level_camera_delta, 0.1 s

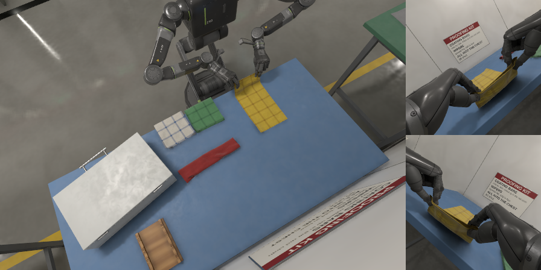R 122 1103 752, 51 80 -31, 58 -59 -56, 0, tips 15 37 125, 26 48 125, 7 53 127, -10 43 56, -22 42 51. L 246 1105 820, -2 80 -59, -16 58 80, 0, tips 16 -38 126, 27 -48 125, 7 -49 126, -10 -43 56, -22 -42 51. Base. Camera 2019, -6 92 38, 100 6 0

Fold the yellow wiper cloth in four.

R506481487506500505500t503533485i493485493m498483490r500500500l501499501 L508481487508500503500t502465484i492514493m497514491r500500500l501500500 B500500500
